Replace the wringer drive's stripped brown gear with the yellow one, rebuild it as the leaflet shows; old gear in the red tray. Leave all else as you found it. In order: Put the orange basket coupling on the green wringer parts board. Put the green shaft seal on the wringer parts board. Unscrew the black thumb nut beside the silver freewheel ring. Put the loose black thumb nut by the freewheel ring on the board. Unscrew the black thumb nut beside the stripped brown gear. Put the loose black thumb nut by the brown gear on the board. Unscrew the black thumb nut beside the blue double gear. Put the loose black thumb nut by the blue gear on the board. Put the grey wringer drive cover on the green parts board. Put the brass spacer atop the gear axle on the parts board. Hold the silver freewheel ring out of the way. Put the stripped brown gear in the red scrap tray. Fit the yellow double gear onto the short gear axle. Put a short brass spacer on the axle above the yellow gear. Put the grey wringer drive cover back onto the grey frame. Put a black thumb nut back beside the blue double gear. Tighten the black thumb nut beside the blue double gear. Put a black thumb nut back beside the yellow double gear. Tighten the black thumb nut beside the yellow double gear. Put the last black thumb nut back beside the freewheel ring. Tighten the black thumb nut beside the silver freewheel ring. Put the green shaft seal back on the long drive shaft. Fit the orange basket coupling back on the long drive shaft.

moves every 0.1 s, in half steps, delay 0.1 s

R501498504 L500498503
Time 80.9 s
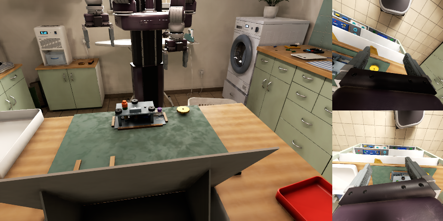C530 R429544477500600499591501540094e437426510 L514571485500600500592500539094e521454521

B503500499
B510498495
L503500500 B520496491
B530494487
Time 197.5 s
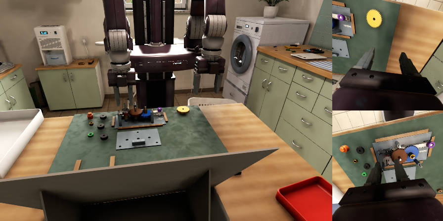C530 R464587417500600499598500519037e458465445 L541575420499600500599501515070e542463463

R500534500
R500524503
R500510503
hold
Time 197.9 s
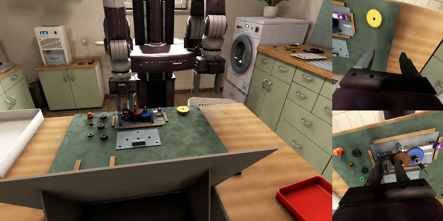C530 R464593417500600500598500518037e459470439 L541575419499600500599501515070e542463463

hold
R499498501500500500463
hold
hold
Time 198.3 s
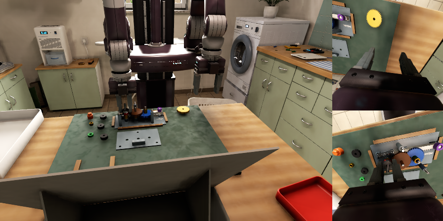C530 R464593417500600500598500518026e459470439 L541575420499600500599501515070e542463463

hold
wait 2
R501478501 L466502501499512499500
R501456501 L431506500499526499500
R497446503 L411508502500534500500
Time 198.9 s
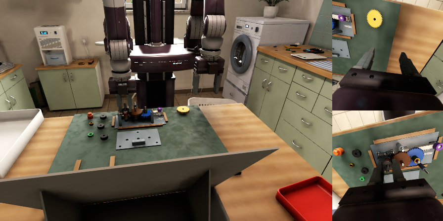C530 R464590416500600499598500518026e458467443 L537575419499600500600501509070e538463463

R490446501 L399508501499538501497
R465456491501500499500 L395510500499540501500
R436470477 L395510500500542503500
R414482467 L395510500500542503500
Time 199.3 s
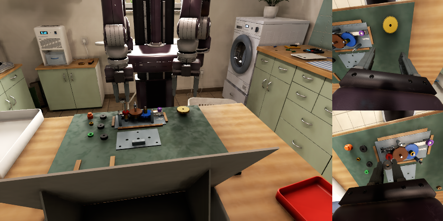C530 R460581416500600499598500518026e455462448 L518577419500600499599500485067e530465461

R403486463 L394510498500540503500
R400486463 L395510500499540501500
R399486465 L395510503499540501500
R397488463 L395508500500540503500
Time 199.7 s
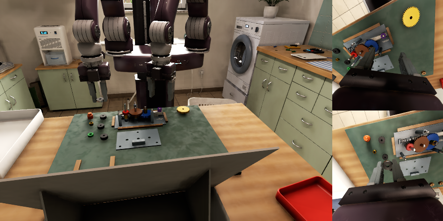C530 R438577407501600500598499518026e442462445 L493580418500600499588499453067e515471459

R400488463 L401510500500540503500
R414488467 L422524500500532503500
R431490473 L448536501500520503500
R461494486499500501500 L476532503499510501500
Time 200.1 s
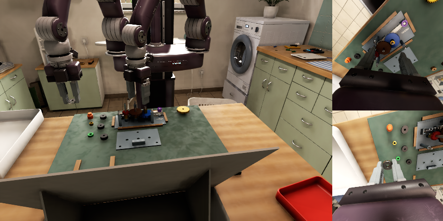C530 R418575399501600500598499518026e433465442 L474584418500600500574500433067e504478456

R487498498 L494518503
L503508503
hold
L503502503
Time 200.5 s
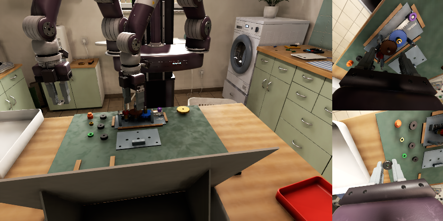C530 R415575398500600499598500518026e432466442 L472588418500600499572500431067e503480456

hold
hold
hold
hold
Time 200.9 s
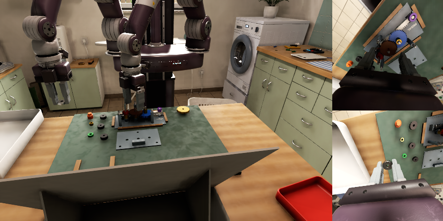C530 R414575398500600500598500518026e432466442 L472589418500600499572500431067e503480456

hold
hold
R504496502
L504498502
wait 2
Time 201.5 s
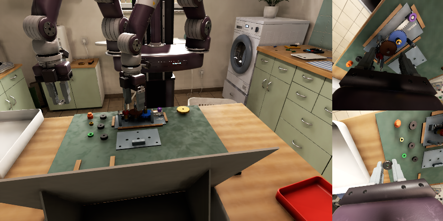C530 R415574398500600500598500518026e432465442 L472588418499600499572500431067e503480456

hold
L503512503501500501500
L507526505
L507532505
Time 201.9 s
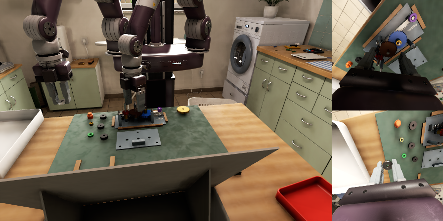C530 R415574398500600499598500518026e432465442 L472591418499600500572501431067e503481455

L504530504
L503520503500498500500
L503508503
L501502501
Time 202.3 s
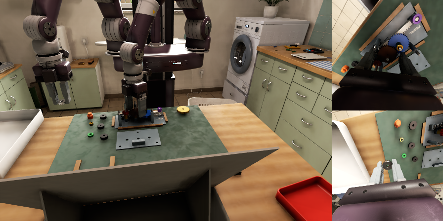C530 R415574398500600500598500518026e432465442 L473596418499600500573501431067e502485453

hold
hold
L501498501500502500460
L503498503500500500460
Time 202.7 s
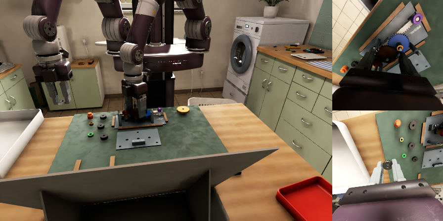C530 R415574398500600500598500518026e432465442 L473596418499600500572501431061e502485453

L503498503500500500460
L501498501500500500490
L501498501500500500490
L503498503499500501490
hold
L501498501500500500500
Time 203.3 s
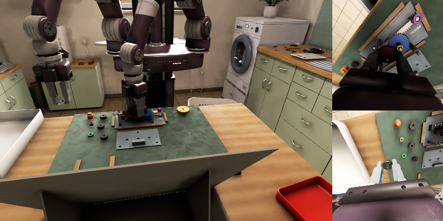C530 R415574398500600500598500518026e432465442 L473596418499600500572501431052e502485453

hold
hold
hold
L503478503
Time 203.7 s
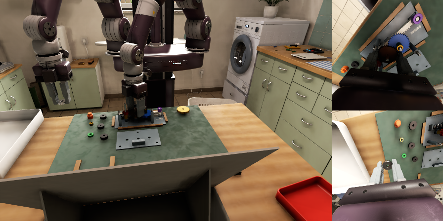C530 R415574398500600499598500518026e432465442 L473596418499600500572501431052e502485453

L503460503
L503450503
L503450503
L503448503
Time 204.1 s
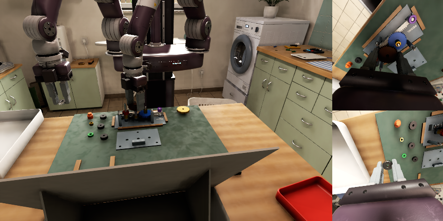C530 R415575398500600500598500518026e432465442 L473588418499600500572501431052e504481455

L507452499
L532468490496494498500
L561486481492488497500
L585496472489482497500
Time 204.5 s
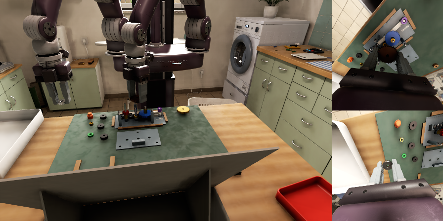C530 R415575398501600500598500518026e432466442 L478580417499600498574499433052e508475458

L600502467486480496500
L605502465485480498500
L607504464483478496500
L606502462483478496500
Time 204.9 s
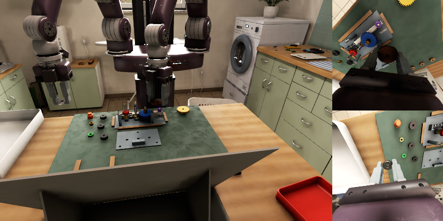C530 R415574398500600500598500518026e432466442 L501581408502599487584491447052e520471457

L603502462485478498500
L603504459485478498500
L602502455483480499500
L602502452483480499500
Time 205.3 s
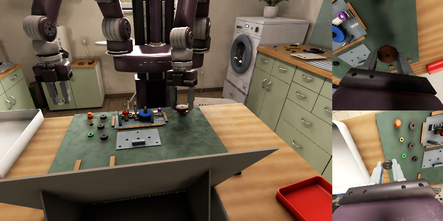C530 R415574398500600499598500518026e432466442 L523582399505597477591486462052e530471454

L602502452483478499500
L601502450482478500500
L599502449482480500500
L598502445482480500500
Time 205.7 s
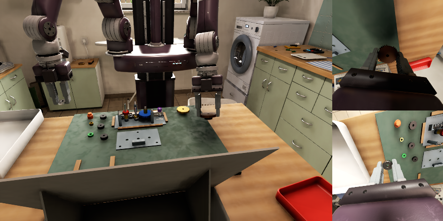C530 R415574398500600499598500518026e432466442 L545583388509594466596483478052e541474451

L597502440481480503500
L594500437481480503500
L594500435481480503500
L592500432481480503500
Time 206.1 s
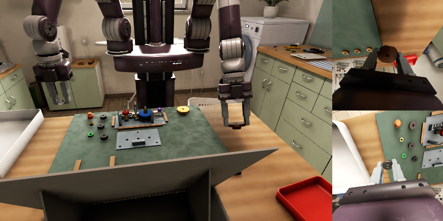C530 R415574398500600499598500518026e432465442 L562584377511590458598484492052e548478447

L591500427480480505500
L587500420480480505500
L583502415480482505500
L577502412480482505500
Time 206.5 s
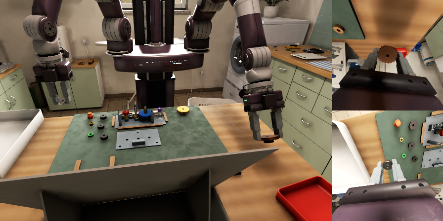C530 R415574398500600499598500518026e432465442 L582585358515584448599488510052e560488437

L570502410480482507500
L558502406478482509500
L545504401480484507500
L533512414481488506500
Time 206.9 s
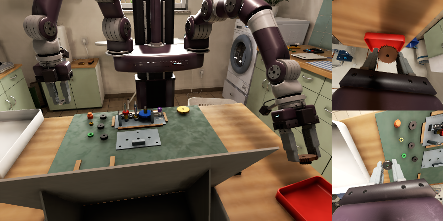C530 R415574398500600499598500518026e432465442 L593586341517578440597496523052e565500432

L525520435484490503500
L513522464489494502500
L503520489
L499514501
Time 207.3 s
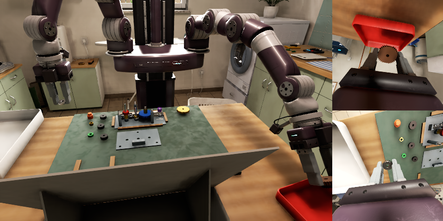C530 R415574398500600500598500518026e432465442 L598591329519574435596501528052e567518427

L498508504500500500500
hold
hold
hold
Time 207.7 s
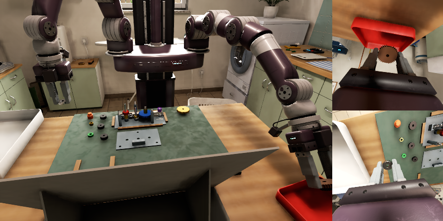C530 R415574398500600500598500518026e432465442 L598593329519573435596501528052e567520427

hold
L498498504
hold
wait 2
L500518506499500499507
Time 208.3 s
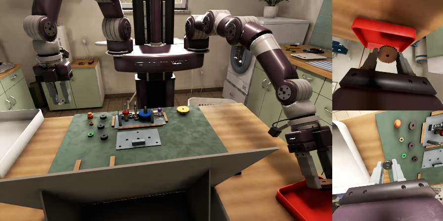C530 R415574398500600499598500518026e432465442 L598593329519573435596501528052e567520427

L500538508
L500542508
L501532504500498500500
L501528504
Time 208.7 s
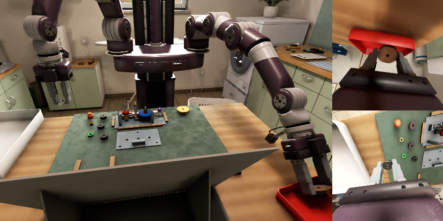C530 R415574398500600499598500518026e432465442 L598601330520573435596500529052e567526426

L500524503
L500514503
L500510506
hold
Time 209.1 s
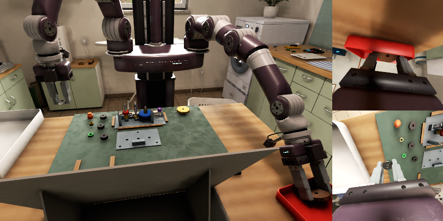C530 R415574398500600499598500518026e432465442 L598604330520573434596500529052e567530426

hold
L500506506501500501513
hold
L500504503
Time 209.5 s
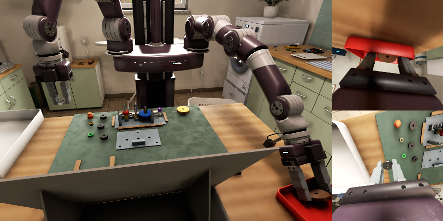C530 R415574398500600499598500518026e432465442 L598605330520573435596500529065e567530427

hold
L498494504
L500476506
L501456504
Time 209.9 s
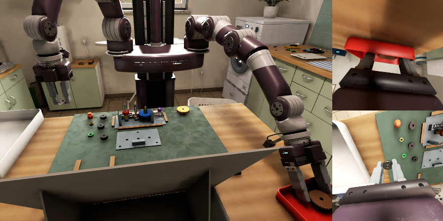C530 R415574398500600500598500518026e432465442 L598603330520573435596500529065e567528426

L498444507
L491446516501502499500
L469464544510506499500
L451484571517508498500
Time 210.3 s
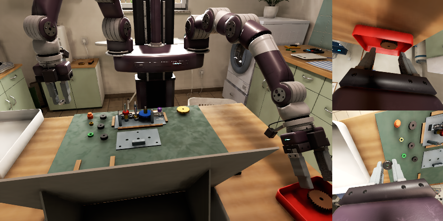C530 R415574398500600500598500518026e432465442 L596594332520574435596499528065e566518427

L438496587521510497500
L432500595523512498503
L432502595521512500500
L431502597521512500500
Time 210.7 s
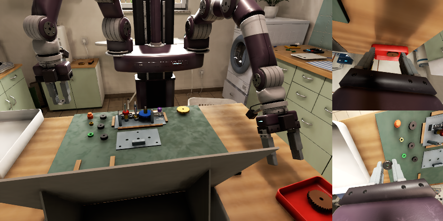C530 R415574398500600500598500518026e432465442 L583593350516582445598494520068e561500431

L431502597523510498500
L429502595524510500500
L429502598523512501500
L431504599523514501500
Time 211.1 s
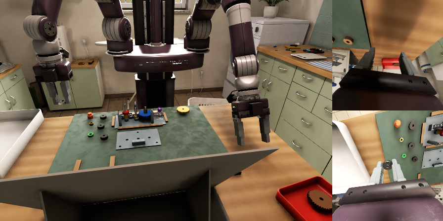C530 R415574398500600500598500518026e432465442 L567593372513590458599491510068e553487441

Re500502500 L431502597523514501500e468460521
L431502597523512501503e468462521
L432502598521512503500e466466519
Re499500496 L433502600521514503500e468468518
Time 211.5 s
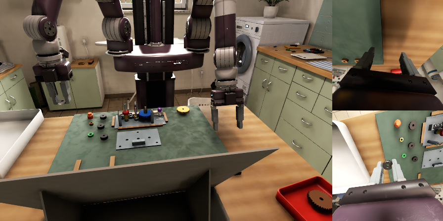C530 R415574398500600500598500518026e432466442 L555593390509595469600490501071e547481445

L432502598521514503500
L432504598521514503500
L434502597520514504500
L435500598521512505500
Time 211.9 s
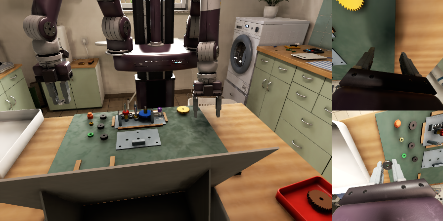C530 R415574398500600500598500518026e432465442 L540593409506598482599492490071e540475450

L434500597521512505500
L437502594518514505503
L446512583515512505500
L458520564514510504500
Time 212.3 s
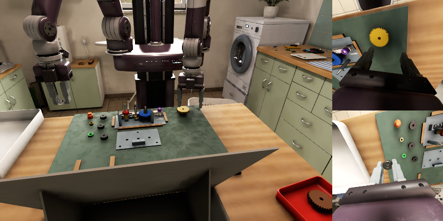C530 R415574398500600500598500518026e432465442 L525594431501600495598498479074e530470454

L477520537
L492516515
hold
L500504503501500501500
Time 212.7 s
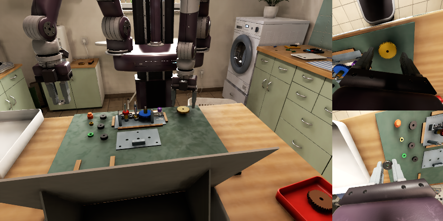C530 R415575398500600500598500518026e432465442 L522598435500600499597499477074e527472453

hold
hold
hold
hold
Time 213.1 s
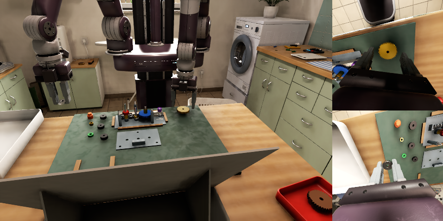C530 R415574398500600499598500518026e432465442 L522598435500600500597500477074e527473452

hold
L504500502
hold
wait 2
L501516501499500501491
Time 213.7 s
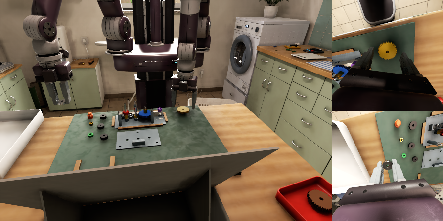C530 R415574398500600500598500518026e432465442 L522598435500600500597500477074e527473452

L504532502
L504526502
L501510501
hold
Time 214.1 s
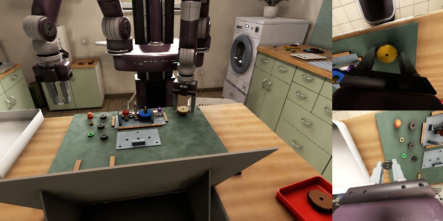C530 R415575398500600500598500518026e432465442 L522603435499600500597501477065e527477449

hold
L501498501500500500460
L501500501500500500460
L501500501500500500460
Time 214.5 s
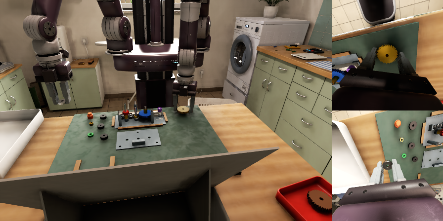C530 R415574398500600499598500518026e432465442 L522603435499600500597501477052e527478449

L501500501500500500490
L501500501500500500490
L501500501500500500490
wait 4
L496476501499508501500
